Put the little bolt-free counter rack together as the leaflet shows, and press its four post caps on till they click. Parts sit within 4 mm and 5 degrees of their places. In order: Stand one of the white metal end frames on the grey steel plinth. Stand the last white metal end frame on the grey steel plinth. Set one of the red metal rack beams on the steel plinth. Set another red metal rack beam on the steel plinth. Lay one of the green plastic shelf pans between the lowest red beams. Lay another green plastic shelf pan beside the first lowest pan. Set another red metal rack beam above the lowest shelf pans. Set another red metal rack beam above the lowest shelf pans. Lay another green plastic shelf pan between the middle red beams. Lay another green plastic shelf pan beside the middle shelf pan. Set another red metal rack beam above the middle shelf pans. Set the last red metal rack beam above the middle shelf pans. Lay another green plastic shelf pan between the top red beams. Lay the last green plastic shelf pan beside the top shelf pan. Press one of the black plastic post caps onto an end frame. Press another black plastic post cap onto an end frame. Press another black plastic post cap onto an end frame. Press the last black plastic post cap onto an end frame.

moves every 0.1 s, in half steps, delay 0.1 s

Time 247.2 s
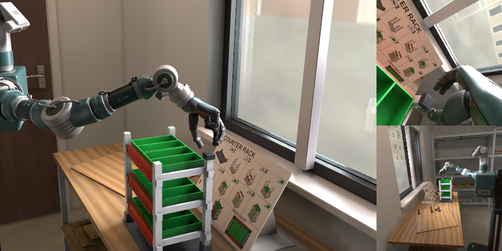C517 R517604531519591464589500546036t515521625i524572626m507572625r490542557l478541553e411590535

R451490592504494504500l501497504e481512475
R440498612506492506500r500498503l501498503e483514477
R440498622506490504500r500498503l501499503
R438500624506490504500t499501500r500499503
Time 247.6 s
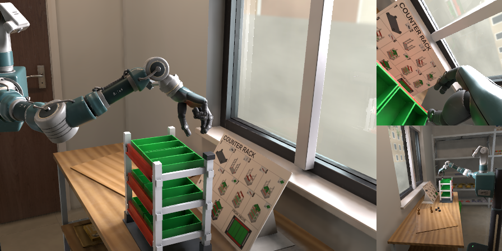C517 R507602550519593467586500550039t516520625i524573626m507573625r490540562l479539558e408591531

R438500624508490506500
R438498624508490506500r500501501l500500501
R440498626506490506500r500501501
R440500626506490506500r500501501
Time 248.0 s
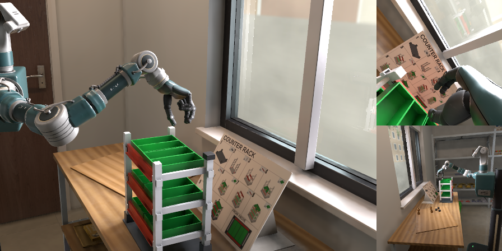C517 R493602578518595473582501557038t515521625i524573626m507573625r490540565l479539559e409594532

R440500624506490506500
R440510620506490506500r500500501e521504529
R440522618506490504500
R442542612506492504500
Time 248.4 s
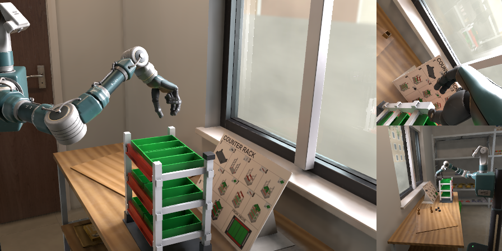C517 R482604601517596477578501562038t515521625i524573626m507573625r490540566l479539560e412595537

R446562604506492504500
R455586590506492504500
R461604575504492504500
R470616559504494504500
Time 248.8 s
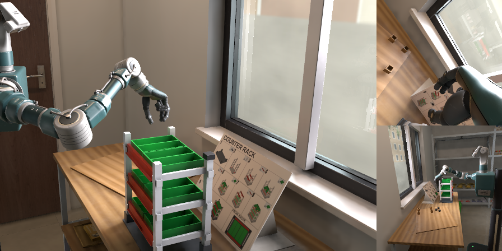C517 R471622623515597482574501567038t515521625i524573626m507573625r490540566l479539560e416604544

R474622547504494502500e490554504
R479626539504494502500
R479628537504494502500
R481628537
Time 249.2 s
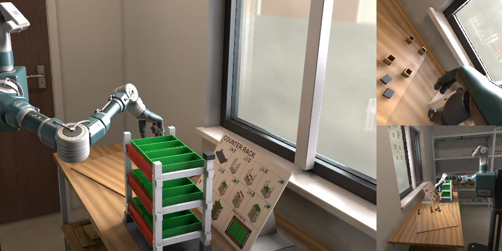C517 R466648631513598485571501570038t515521625i524573626m507573625r490540566l479539560e414616546

R481628537502496502500
R481622537502494502500
R481614535e485550518
R483588525502498500500
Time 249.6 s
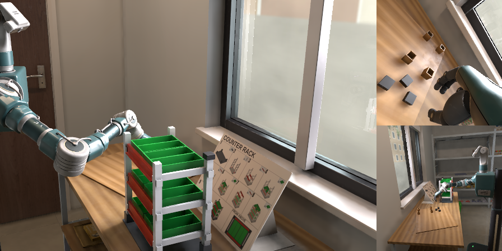C517 R463671638512598487569501572038t515521625i524573626m507573625r490540566l479539560e411626549

R489558516502498500500
R494528508
hold
hold
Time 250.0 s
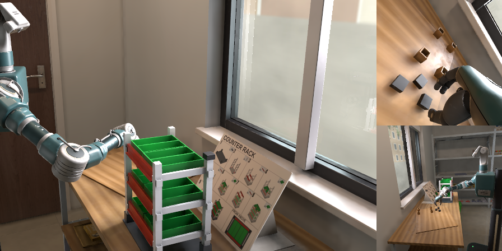C517 R461682641512599488568501573038t515521625i524573626m507573625r490540566l479539560e409631551

hold
R498498502
hold
R500498502
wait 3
R500520500
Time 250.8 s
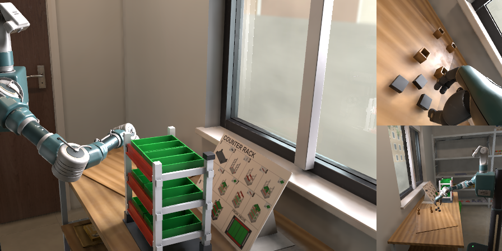C517 R461682641512599488568501573038t515521625i524573626m507573625r490540566l479539560e409631551

R500542498
R498552498
R498544500
R498528502
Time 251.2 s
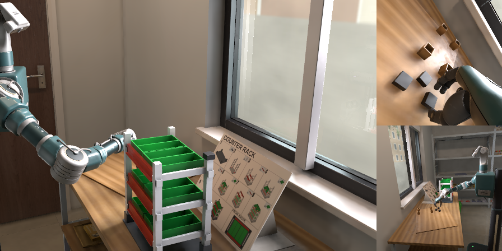C517 R462688641512599488568501573038t515521625i524573626m507573625r490540566l479539560e408634552

hold
hold
Rt500504500i500496500m499497500
Rt500506500i500494500m499495500
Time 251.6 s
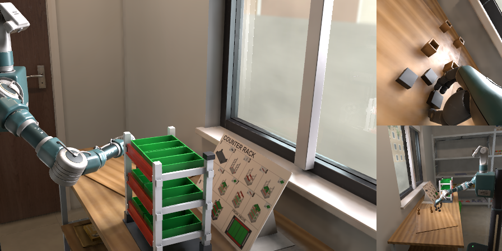C517 R462692641512599488568501573036t515521625i524573626m507572625r490540566l479539560e407636553

Rt500506500i500494500
Rt500505500i500494500m500495500
Rt500505500i500494500m500495500
Rt500501499i500496499m500495500
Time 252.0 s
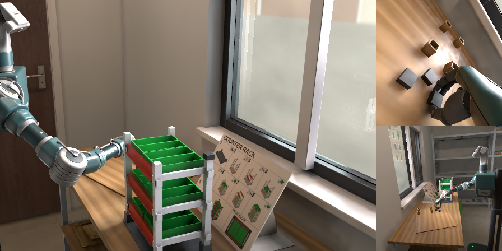C517 R462692641512599488568501573025t515527625i524566626m506567625r490540566l479539560e407636553

Rt501505499m500499500
Rt501512497i499495498m500498498r500501498l500501498
Rt502518495i499493498m500495497r500500497l501500497
Rt502518495i499492498m500494497l501501497
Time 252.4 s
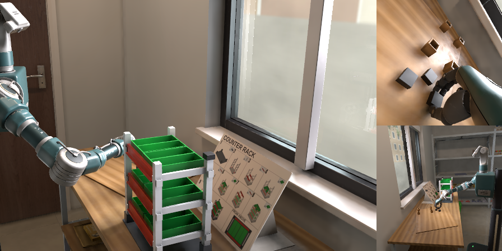C517 R462692641512599488568501573023t515528625i524565625m506566625r490540565l478539558e407636553

R498496502i499491498m500493498r500500497l501501497
R498478502t502516496r500500497
R498460502r500500497l500500498
R498450502r500500497l500500498
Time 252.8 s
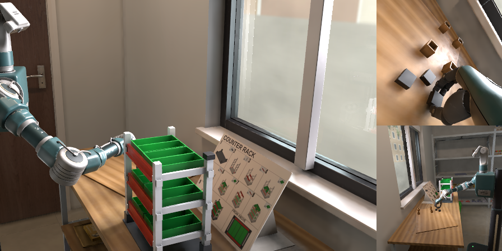C517 R462688641512599488568501573022t515529624i524565626m506566625r490540561l479540555e408634552

R498454500
R500470500t502516495r500501497l500501498
hold
hold
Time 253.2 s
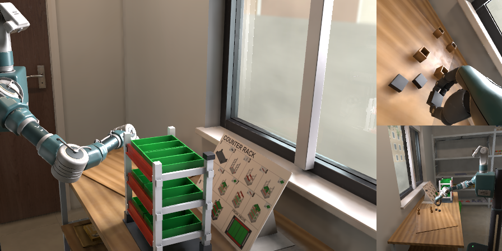C517 R462682641512599488568501573022t515529624i524565626m507566625r491541558l479541553e409632551

R500480488r499501499l500501499e502484486
R501458472500502500500e501472472
R506428452500506500500e497460458
R506410436500506500500r500501499e494452448
